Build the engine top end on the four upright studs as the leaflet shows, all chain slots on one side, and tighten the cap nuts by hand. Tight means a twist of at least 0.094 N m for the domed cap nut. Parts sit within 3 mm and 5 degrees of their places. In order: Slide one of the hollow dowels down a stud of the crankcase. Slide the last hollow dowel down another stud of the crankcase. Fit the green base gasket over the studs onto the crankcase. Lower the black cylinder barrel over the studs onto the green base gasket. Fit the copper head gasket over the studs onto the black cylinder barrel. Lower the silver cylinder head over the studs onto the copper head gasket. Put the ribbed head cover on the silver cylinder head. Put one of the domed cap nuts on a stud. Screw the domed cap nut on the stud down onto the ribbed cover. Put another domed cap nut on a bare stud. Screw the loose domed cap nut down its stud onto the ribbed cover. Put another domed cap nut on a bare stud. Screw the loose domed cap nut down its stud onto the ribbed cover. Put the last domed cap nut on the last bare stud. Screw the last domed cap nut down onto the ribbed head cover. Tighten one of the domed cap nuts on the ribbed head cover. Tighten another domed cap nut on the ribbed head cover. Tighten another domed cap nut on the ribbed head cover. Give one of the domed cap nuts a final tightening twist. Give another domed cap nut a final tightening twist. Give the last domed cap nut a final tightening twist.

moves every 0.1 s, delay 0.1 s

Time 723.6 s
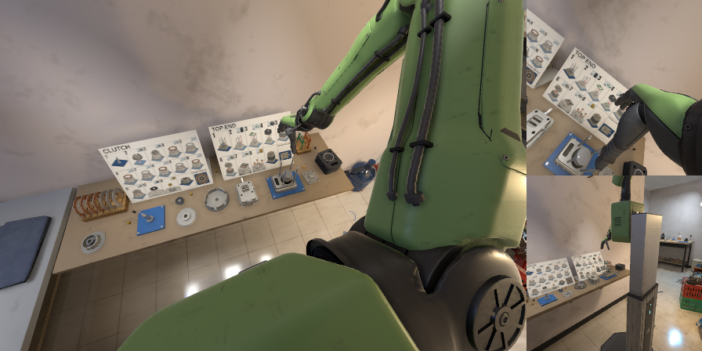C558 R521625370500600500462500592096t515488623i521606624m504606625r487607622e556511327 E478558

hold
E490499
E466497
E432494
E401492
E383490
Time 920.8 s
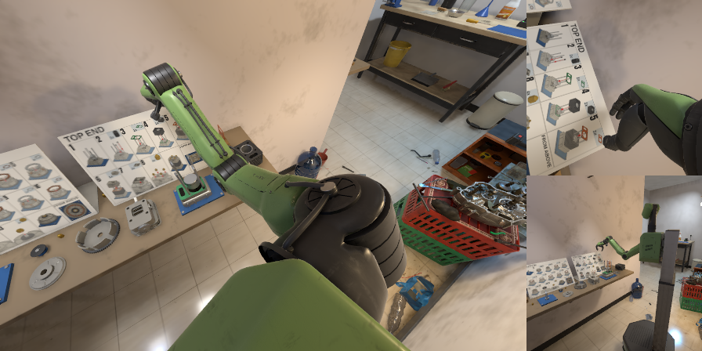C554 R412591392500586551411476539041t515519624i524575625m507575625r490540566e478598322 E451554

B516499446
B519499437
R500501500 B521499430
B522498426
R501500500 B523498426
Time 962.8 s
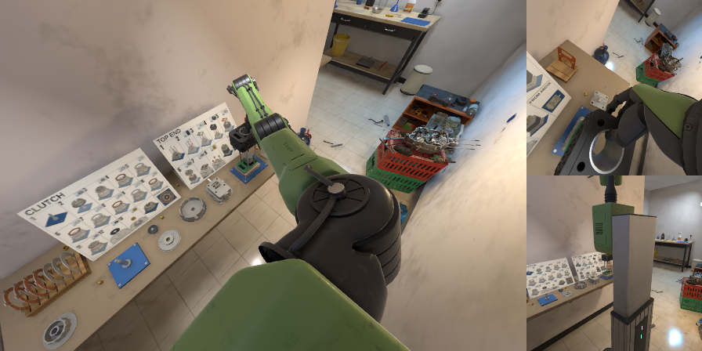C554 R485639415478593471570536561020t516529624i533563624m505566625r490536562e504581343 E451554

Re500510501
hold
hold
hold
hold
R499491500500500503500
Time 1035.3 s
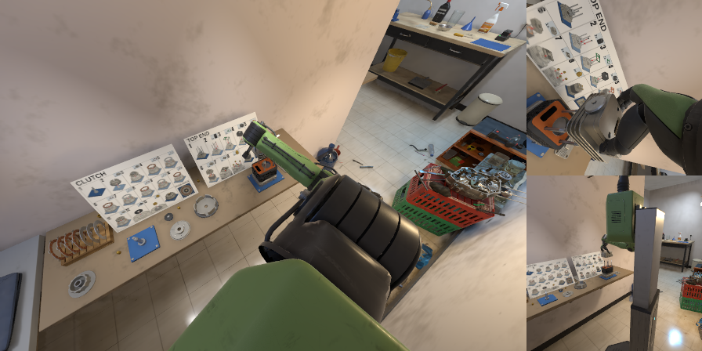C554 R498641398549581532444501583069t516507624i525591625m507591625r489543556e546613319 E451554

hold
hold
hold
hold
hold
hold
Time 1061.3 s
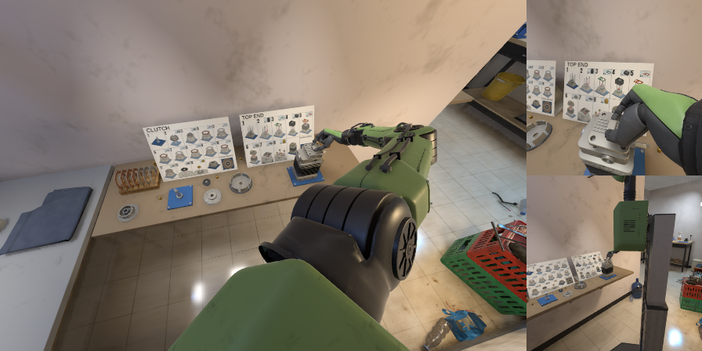C554 R560649400441581491480497598011t516530624i515566625m507545562r490543556e583574322 E451554

Rt503516495
hold
hold
hold
hold
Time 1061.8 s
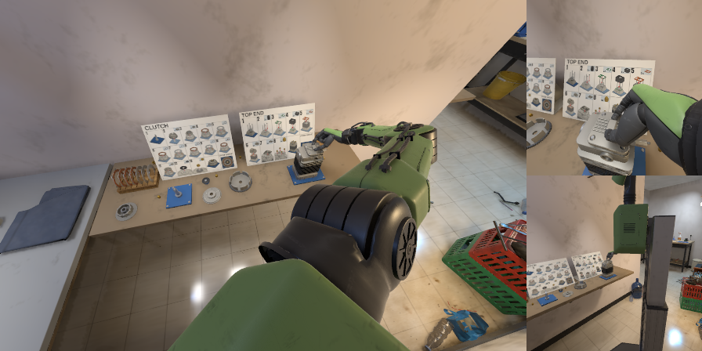C554 R560649400442581491480497598011t517530624i516566625m507545562r490543556e583572323 E451554

R500501500
R500504500e500504500
R500507499e500508500
R500506500e500507500
hold
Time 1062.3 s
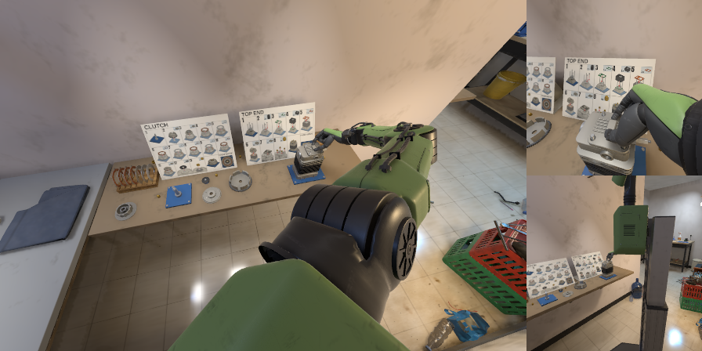C554 R560649400442581491480497598010t518531624i516566625m507545562r490543556e583573323 E451554

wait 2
Rt500511497i502487496
Rt500503499i500496499
Rt500499500i500501500
Rt500498500i500502500
Rt500497500i500503500
Rt500494500i500504500m500500501
Rt498489500i500509500m500499505r500498505
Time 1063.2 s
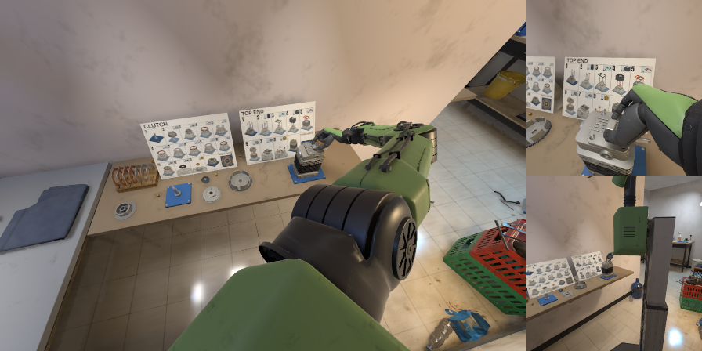C554 R560649400442581491480497598015t519528623i516568625m507545563r490543556e583572323 E451554

Rt496487501i499511501m500499506r500497506
Rt495488501i499510500m500500506r500498508
R500502499t495489501i499506500m500500506
R500501499t494491501i499500500m500499505r500500504
R501498500499499500500i500496500m500499504
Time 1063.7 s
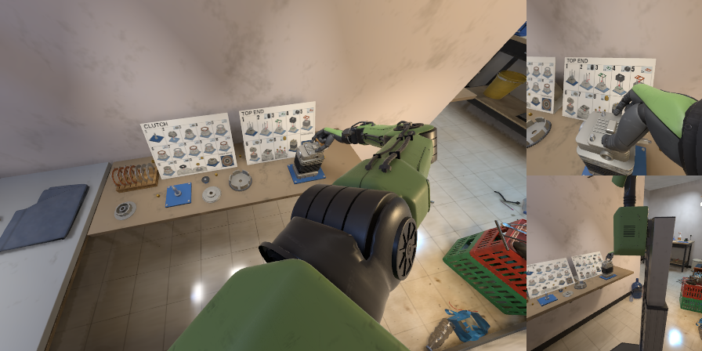C554 R560648400441581490480497598030t517518624i515580625m507544572r490540565e583572323 E451554

R502493500499498501500t493493500i500495500
R503487501499498502500
R503483501498497502500t501503500
R504478501497496502500t503506500
R505477501497496502500
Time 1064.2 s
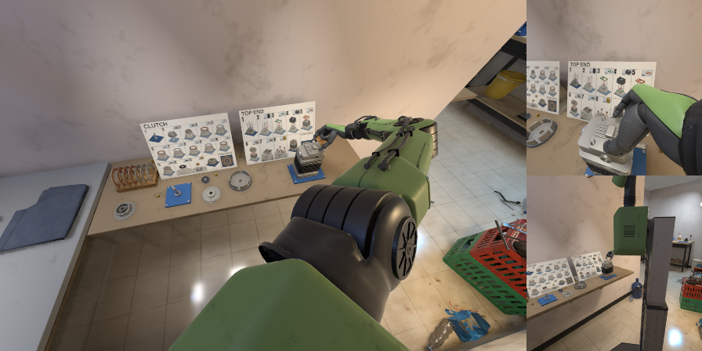C554 R562641401440578485475500597031t513514625i515576625m507544574r490540566e581569325 E451554

R504482501498498502500t502504500
R502490500499499502500
R500495500
R500497500
hold
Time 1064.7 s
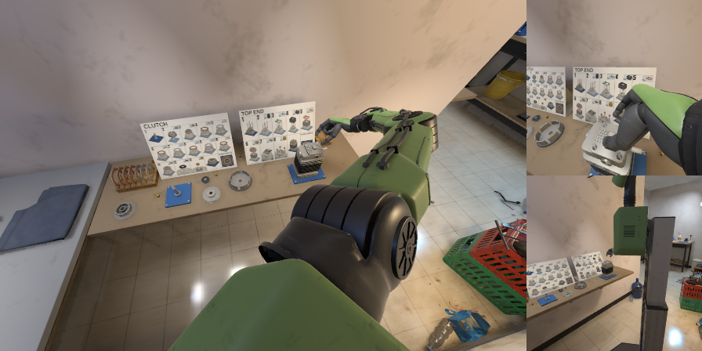C554 R563635401438576482473501596027t515518625i515576625m507544574r490540566e581567326 E451554

hold
hold
B500500503
B500500509
B500500518
B500500528
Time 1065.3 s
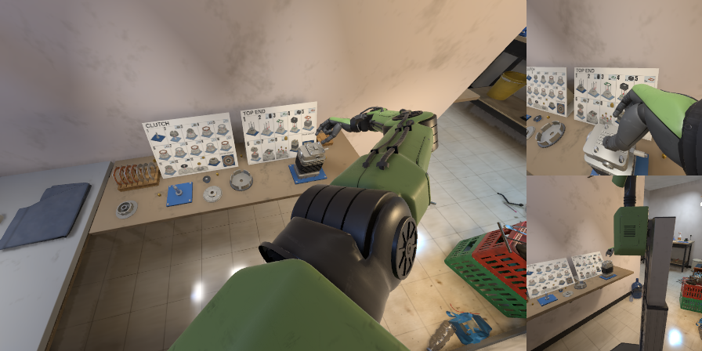C554 R563635401438576482473501596027t515518625i515576625m507544574r490540566e580567327 E451554

R498500500 B500500537
B500500545
R498499500 B500500552
R498499499 B500500559
B500500565
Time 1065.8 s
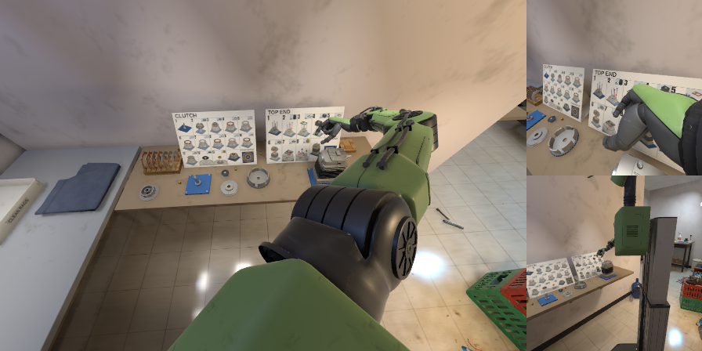C554 R562636401438576482473501596027t515518625i515576625m507544574r490540566e581567326 E451554

B500500570
R499500500500499500500 B500500574
B500500579
B500500582
B500500583
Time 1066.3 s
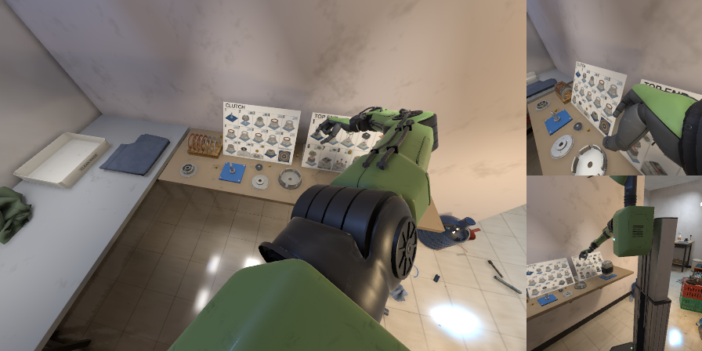C554 R562635401438576481472501596027t515518625i515576625m507544574r490540566e580567326 E451554

B500500583
R499500499 B500500583
B500500582
B500500580
B500500576
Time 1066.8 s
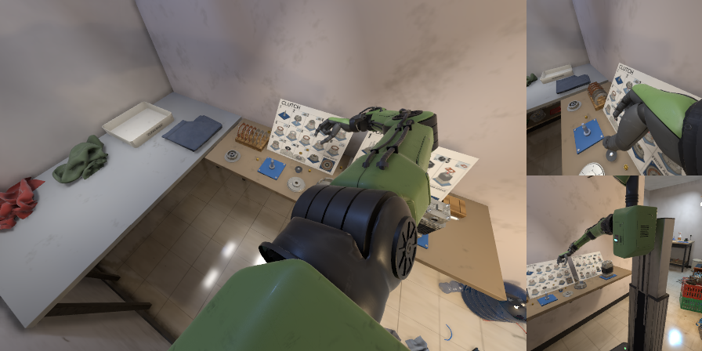C554 R562636401438576481472501596027t515518625i515576625m507544574r490540566e581567326 E451554

B500500572
B500500566
R501499500 B500500560
B500500553
R501500499 B500500546
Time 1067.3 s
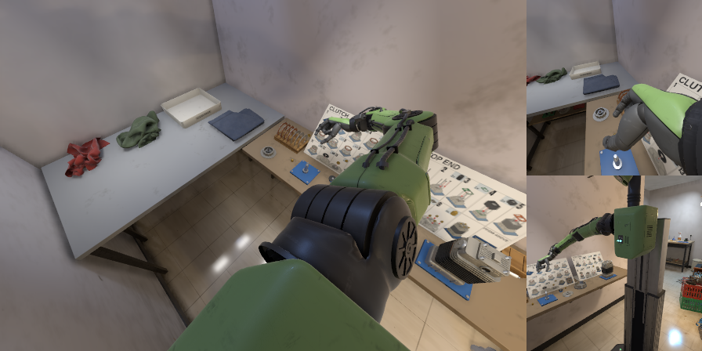C554 R562635401438577481472501596027t515518625i515576625m507544574r490540566e581567326 E451554

R501500499 B500500538
B500500530
B500500520
R501500500 B500500511
R502500499500501500500 B498500503
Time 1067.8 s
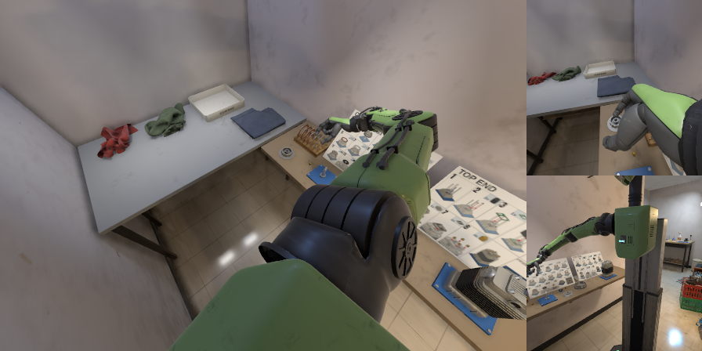C554 R563635401438577481472501596027t515518625i515576625m507544574r490540566e581567326 E451554

B491500500
B479500499
B467500500
R503498497 B456500500
B448500500
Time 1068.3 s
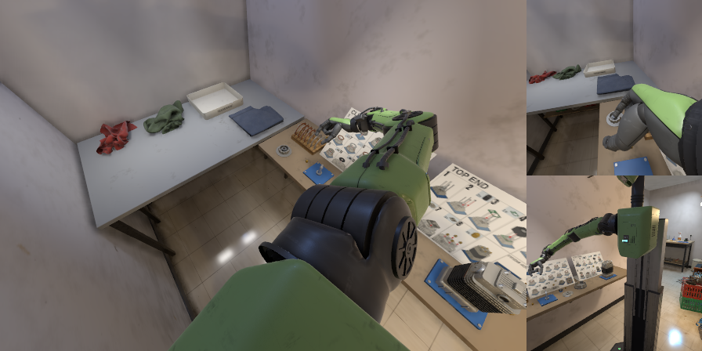C554 R563636401438576481473501596027t515518625i515576625m507544574r490540566e581567326 E451554

B441500500
B436500500
B434500500
B434500500
B435500500
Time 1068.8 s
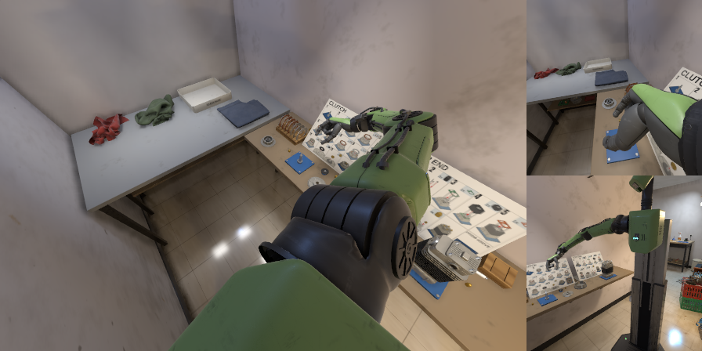C554 R563636401438576482473501596027t515518625i515576625m507544574r490540566e581567327 E451554

B439500500
B446500500
B454500500
B463500500
B474500500
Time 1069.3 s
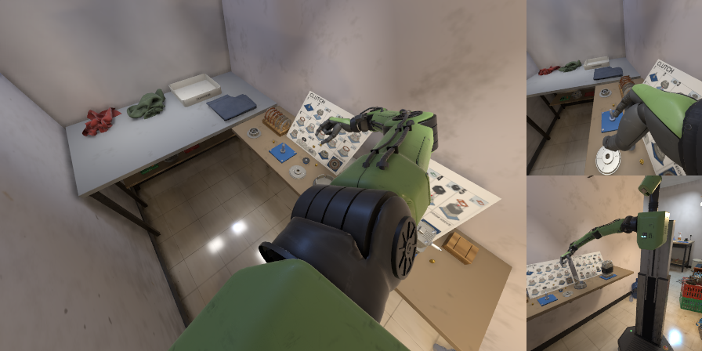C554 R563635401438576482473501596027t515518625i515576625m507544574r490540566e580567327 E451554

B486500500
B496500497
B501500487
B501500472
R502500499 B500500456
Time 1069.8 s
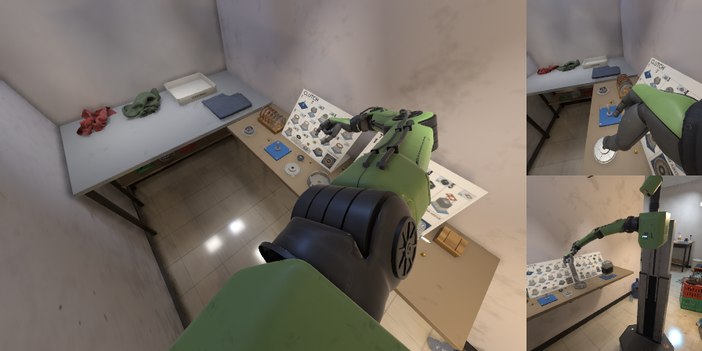C554 R563636401439577481473501596027t515518625i515576625m507544574r490540566e582567326 E451554

B500500444
R504499497 B500500435
B500500429
R499500500 B500500426
B500500426
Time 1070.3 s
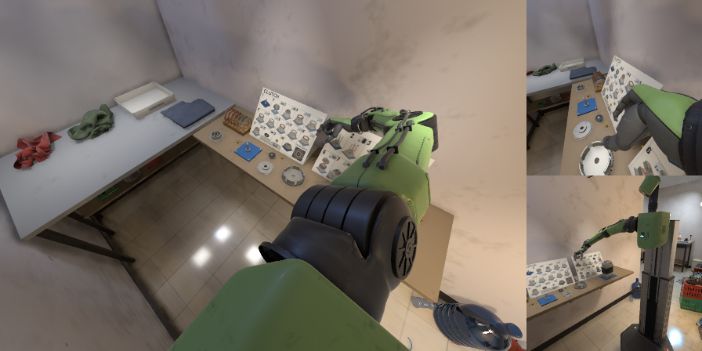C554 R564636401438576481473501596027t515518625i515576625m507544574r490540566e581567326 E451554

B500500429
B500500436
B500500445
R498499500 B500500457
R497499500 B500500470
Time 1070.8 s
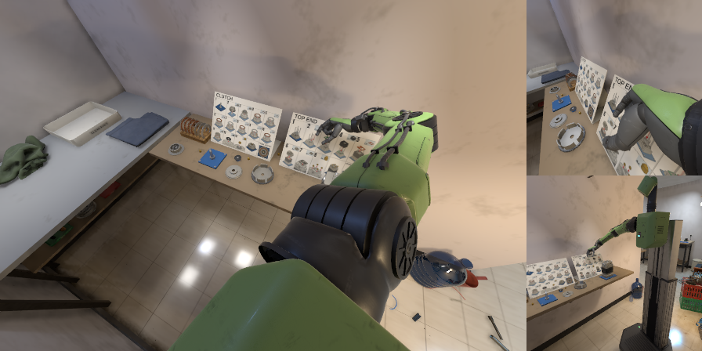C554 R563636401438576482473501596027t515518625i515576625m507544574r490540566e581567326 E451554

B500500485
R497500501
hold
hold
hold
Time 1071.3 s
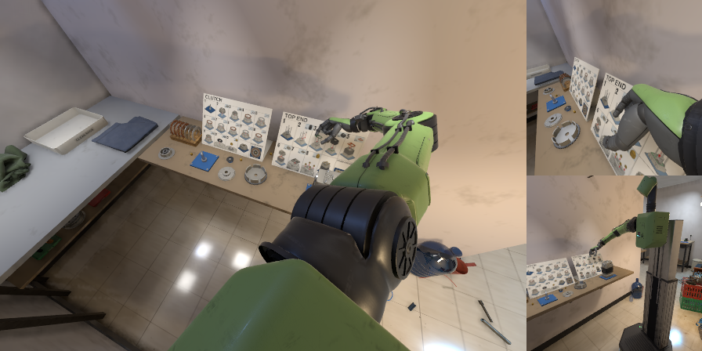C554 R563636401438576482473501596027t515518625i515576625m507544574r490540566e581567326 E451554

hold
R514515492500502495500t500501500i500499500
R528530484500504491500t500505500i500495500
R535536479499504489500
R536534477499504488500t500505500i500495500
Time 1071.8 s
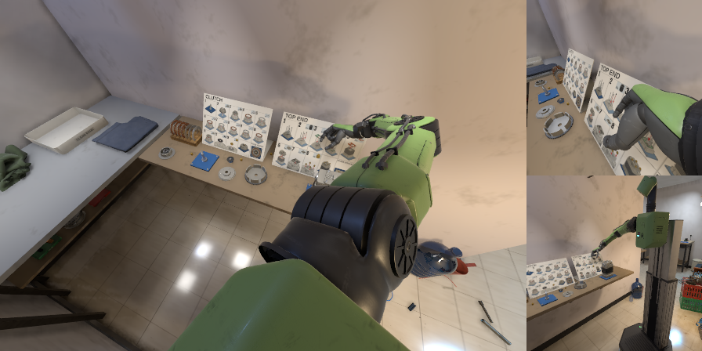C554 R573646396446582484477504597022t515522625i515572625m507544574r490540566e583570323 E451554

R536533476499504488500t501505499i501496499
R537532475499504488500t500502500i500498500
R537529474499503487500t501506499i501494499m500500499r500500499
R538527473499503487500t500499500i500500501m499500500r500500501
R538526472499503487500
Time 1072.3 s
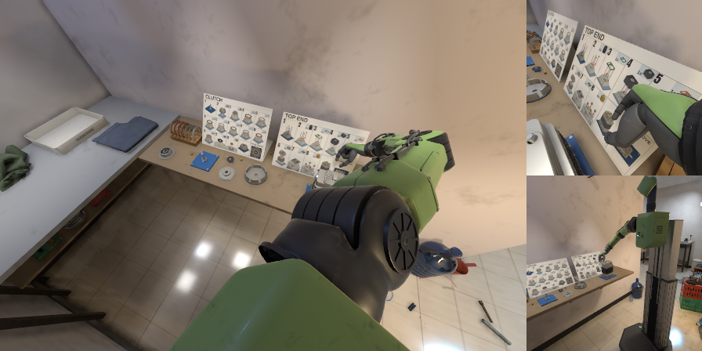C554 R593663382464592485485510598013t516527624i516567625m506543574r490540566e588573316 E451554

R538525471499503487500m500500501r500500501
R538524470500503487500i499501500
R536524470500503487500
R530529472502503486500
R522533477504504487500
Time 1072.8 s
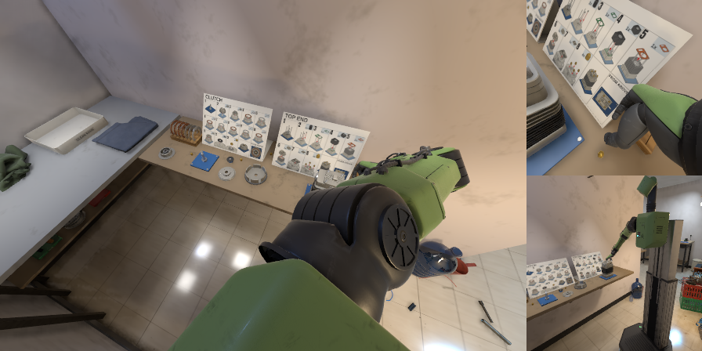C554 R613677367487598487494512599017t515524624i515569626m506543574r490540567e592578306 E451554

R512523486503503492500
hold
hold
hold
R499500500500500500500
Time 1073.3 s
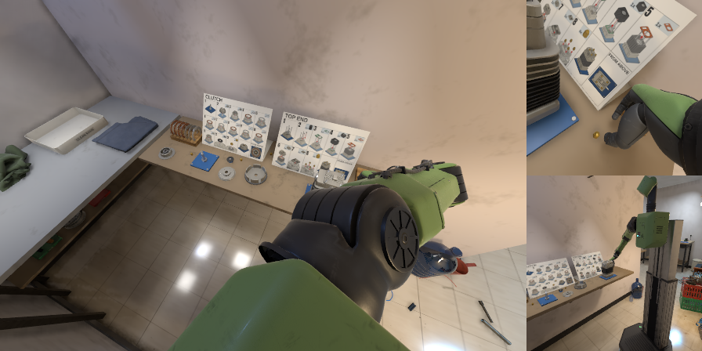C554 R617683363494599491497509600017t515524624i515569626m506543574r490540567e593582303 E451554

R500500500
R500501500
R500503500e500503500
R500504500
hold
hold
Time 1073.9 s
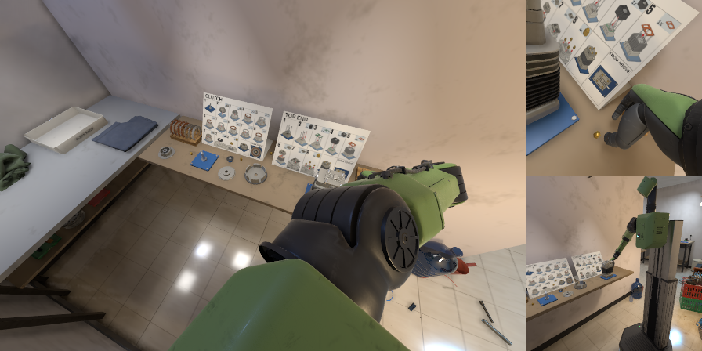C554 R617683363494599491497509600017t515524624i515569626m506543574r490540567e593582303 E451554

R499502499501498500500
R496511495504491498500
R494521491507485497500
R493523491507488496500
R494521494505494497500
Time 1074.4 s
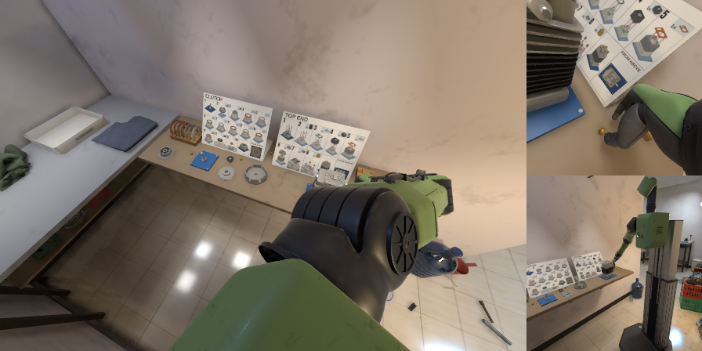C554 R615690361498600498482501598017t515524624i515569626m506543574r490540567e589591299 E451554

R495516497503500498500
R497512498502503499500
R499509499501505499500
R499507499501506500500
R499505500500504500500
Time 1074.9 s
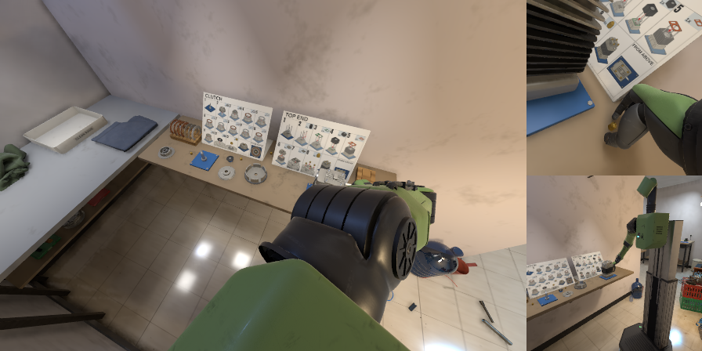C554 R614696360500600502487498599018t515524624i515569626m506543574r490540567e586597298 E451554

R499504499500502500500
R500504500500501500500
Rt501500501
hold
hold
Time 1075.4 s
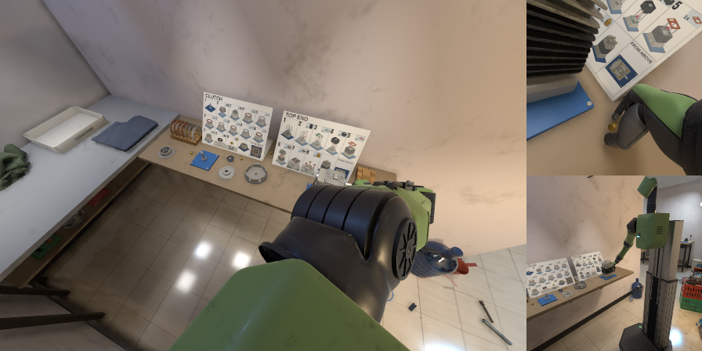C554 R614695361500600501488499599017t515524624i515569626m506543574r490540567e587596298 E451554

hold
hold
Rt501500500
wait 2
R500504500501502500500
R501504500
Rt501500500
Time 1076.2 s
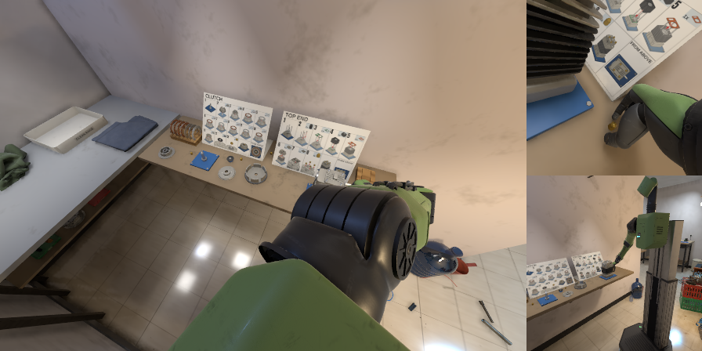C554 R614696361501600501490499599018t515524624i515569626m506543574r490540567e586597298 E451554

hold
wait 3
R501505501501501500500
R501505502501502500500
Rt499501501
Rt499502501
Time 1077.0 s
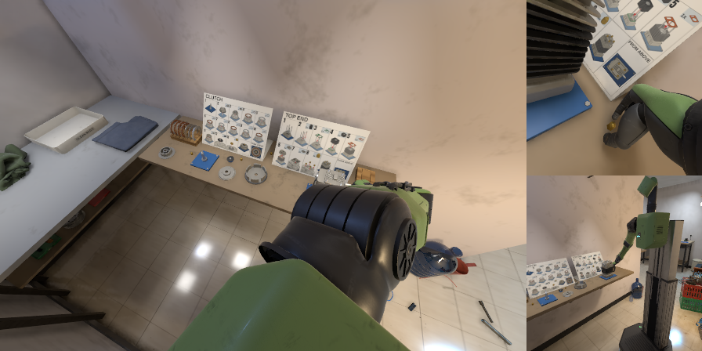C554 R615696361501600502492498600019t516523624i515569626m506543574r490540567e586597299 E451554

hold
hold
R501506501t498503500
Rt498503499
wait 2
Rt498507500i500495500
Rt498506500i500494500
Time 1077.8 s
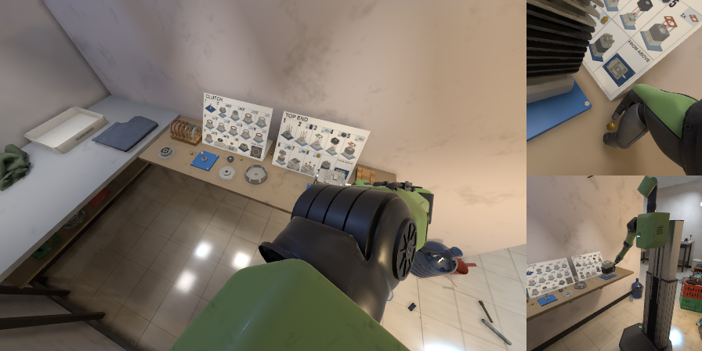C554 R615696361501600502492498600018t516523625i515568626m506543574r490540567e586597299 E451554

Ri500494500
Rt499508499i501494500
Ri501494500
Ri501494500
R500506502t498508499i500494500
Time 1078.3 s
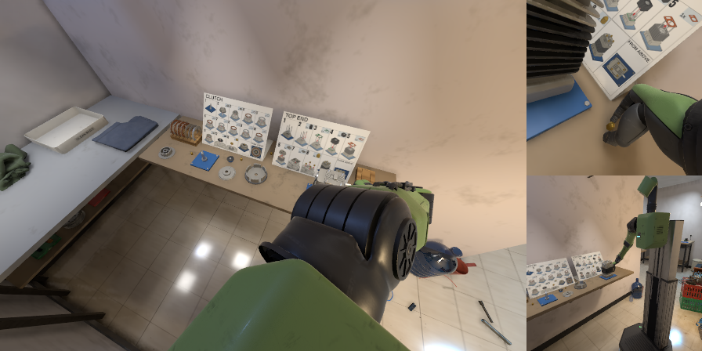C554 R615696361501600502492498600012t517525625i516559626m506543574r490540567e587597299 E451554

Rt498509499i500494500
Ri501494499
Rt498510499i501495499
Rt498510499
Rt498508498
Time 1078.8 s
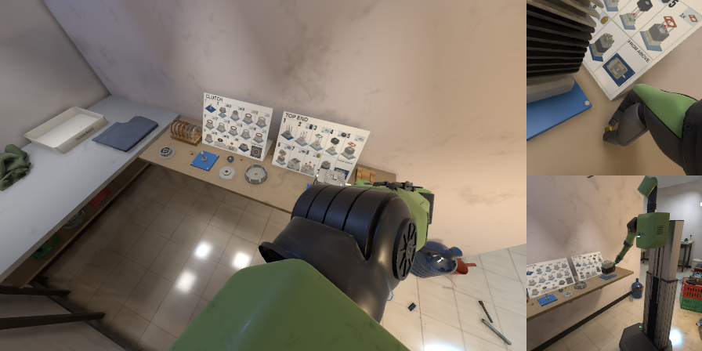C554 R615696361501600502492499600007t517526626i517552626m506543574r490540567e587597299 E451554

Rt499514496i501493497m500500498r500500498
Rt499518495i502487495m500500497r500500497
Rt500519495i502485494m500500497r500500497
Rm500500497r500500497
Rm500500497r500500497
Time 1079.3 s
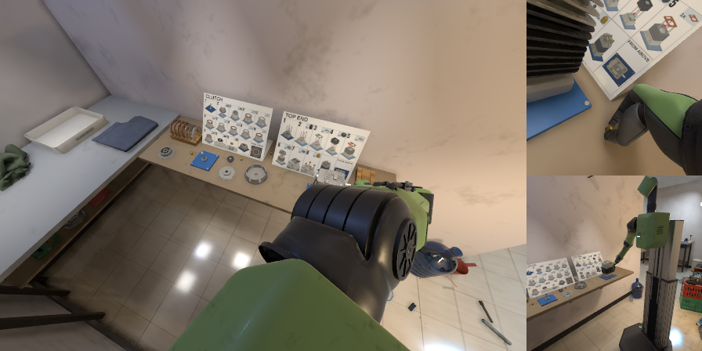C554 R615696361501600502492498600005t516528625i517551625m506544571r490540563e586597299 E451554

Rm500500497r500500497
Rm500500497r500500497
hold
Rt501519495m500500497r500501497
R500505501
R500504501m500500497r500501498
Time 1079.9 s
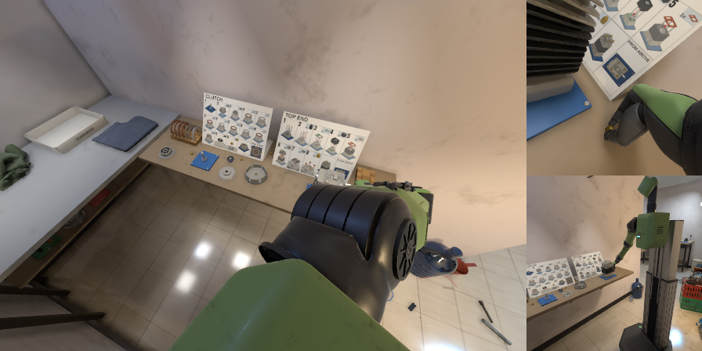C554 R615696361501600502492498600005t516528625i517551625m506544566r490541558e586597299 E451554

R499503502500499501500
Rt501518495m500501498r500501499
R500502502
R500501501501499500500
R500500501
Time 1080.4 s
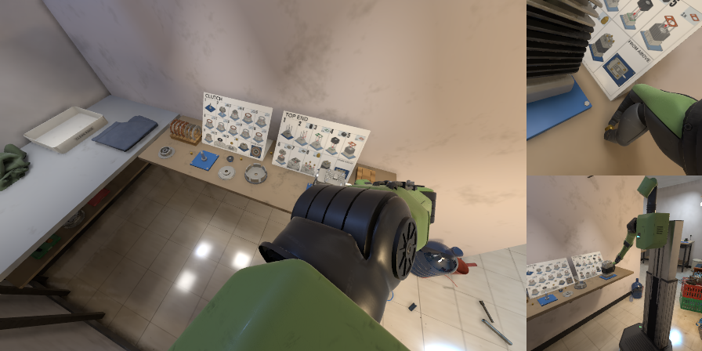C554 R615695361500600501491499600005t516528625i517551625m506545563r490542556e587596298 E451554

R500499501
R500498501500500500500
R499498500
hold
hold
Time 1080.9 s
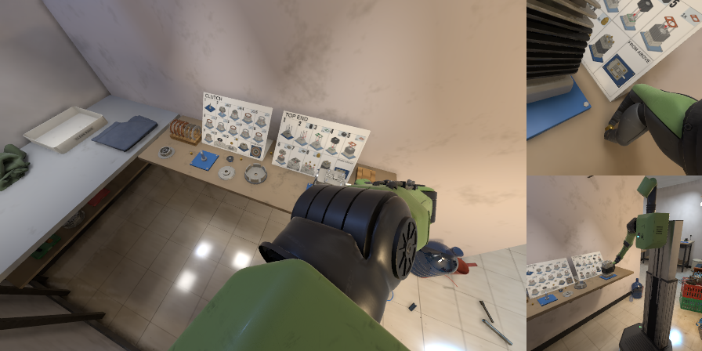C554 R614695361500600501490499599005t516529625i517551625m506545563r490542556e587596298 E451554

hold
R500497500e498499500
R500492500e498493500
R500487499e499488500
R499487499e500488500
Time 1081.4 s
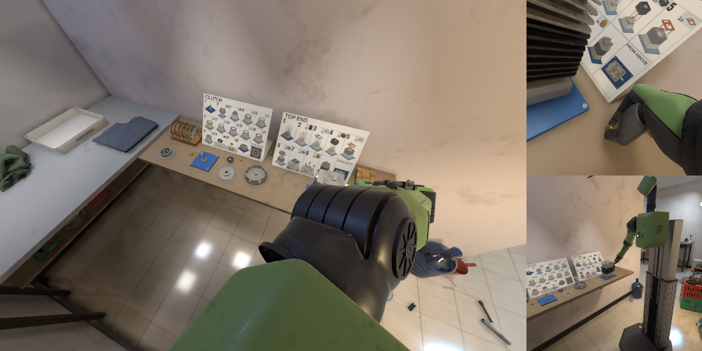C554 R615695361500600501490499599005t516529625i517551625m506545563r490542556e587596298 E451554

R499492499e500493500
hold
hold
hold
R500496500e500497500
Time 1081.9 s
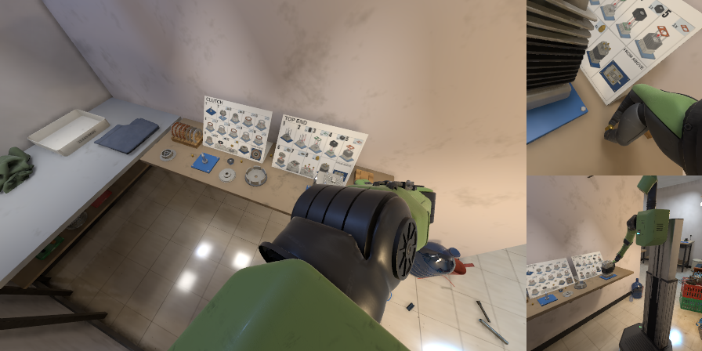C554 R614696361500600501490499599005t516529625i517551625m506545563r490542556e586596298 E451554

R500488500e500489500
R500480500e500481500
R499474499e502475500
R499472499e503473500
R500473499e502474500
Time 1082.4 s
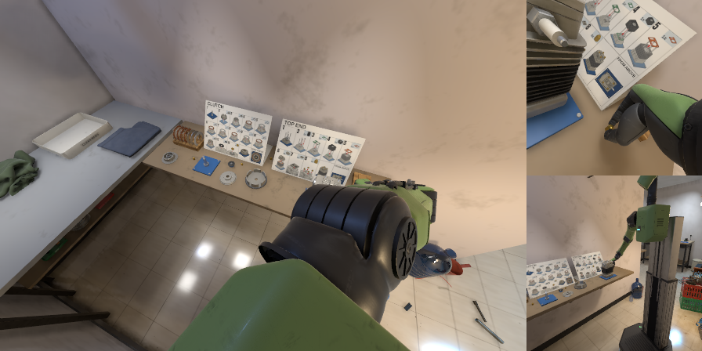C554 R615694361500600501490499599005t516529625i517551625m506545563r490542556e587595298 E451554

R499477499501500500500t503517495r500501499e500478500
R499483499e496485499
hold
hold
hold
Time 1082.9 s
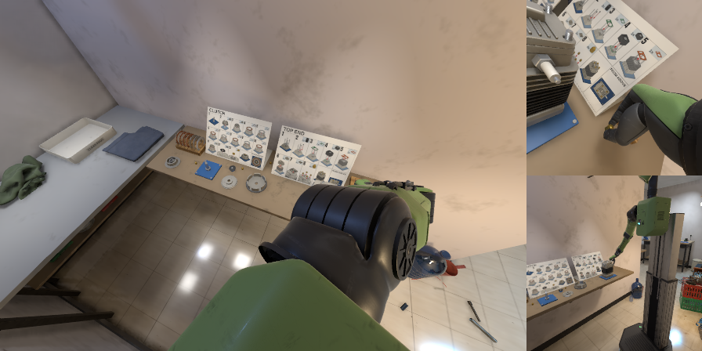C554 R615695361500600501490499599005t518529625i517551625m506545563r490543555e586597298 E451554

hold
hold
B500500499
B503500492
B507500478
